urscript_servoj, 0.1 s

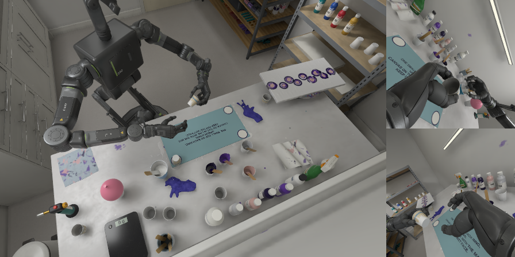R joints 91 57 -99 107 5 0 148, 535 -77 256, 3 93 -36, 99 4 17, 52, tips 15 13 125, 24 81 125, 6 81 125, -10 40 66, -22 39 59. L joints 37 37 -25 105 87 -46 69, 522 76 254, -8 -100 -5, -95 6 29, 37, tips 15 -20 124, 23 -72 125, 6 -73 125, -10 -42 57, -22 -41 52. Torso joints 255. Base. Camera 879 -427 1097, -28 37 -89, 80 59 0
servoj([1.5800, 0.9920, -1.7284, 1.8757, 0.0932, -0.0030, 2.5820]) # right
rq_move(116) # right
set_thumb([0.015, 0.013, 0.125]) # right
set_index([0.024, 0.081, 0.125]) # right
set_middle([0.006, 0.081, 0.125]) # right
set_ring([-0.010, 0.040, 0.066]) # right
set_little([-0.022, 0.039, 0.059]) # right
servoj([0.6482, 0.6526, -0.4418, 1.8372, 1.5122, -0.7990, 1.2073]) # left
rq_move(157) # left
set_thumb([0.015, -0.020, 0.124]) # left
set_index([0.023, -0.072, 0.125]) # left
set_middle([0.006, -0.073, 0.125]) # left
set_ring([-0.010, -0.042, 0.057]) # left
set_little([-0.022, -0.041, 0.052]) # left
set_torso([0.255])
set_base([0.000, 0.000, 0.0000])

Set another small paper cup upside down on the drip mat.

servoj([1.1573, 0.9483, -1.2533, 1.9876, 0.0774, -0.1805, 2.6263]) # right
set_middle([0.006, 0.080, 0.125]) # right
set_ring([-0.010, 0.040, 0.065]) # right
servoj([0.6116, 0.5365, -0.4166, 1.8317, 1.5373, -0.6841, 1.2985]) # left
rq_move(197) # left
set_thumb([0.014, -0.026, 0.123]) # left
set_index([0.023, -0.069, 0.125]) # left
set_middle([0.006, -0.070, 0.124]) # left
set_ring([-0.011, -0.042, 0.057]) # left
set_little([-0.021, -0.040, 0.053]) # left
set_base([0.000, 0.000, -0.0001])
